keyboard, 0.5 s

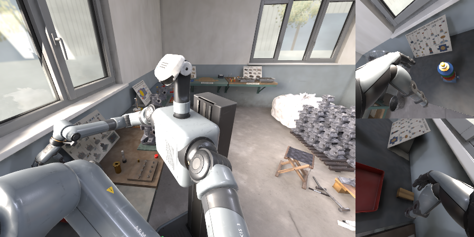R -638 551 559, -13 99 7, -60 -2 -80, 68, tips 17 5 123, 27 89 125, 6 89 125, -16 89 121. L -269 347 71, 0 100 0, 88 0 47, 96, tips 17 13 122, 29 -106 123, 6 -107 125, -18 -107 121. Base. Camera 722, 0 44 90, 100 1 0

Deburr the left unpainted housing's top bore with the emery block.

R> a41 f84 s24 i3 q17 j2 x1
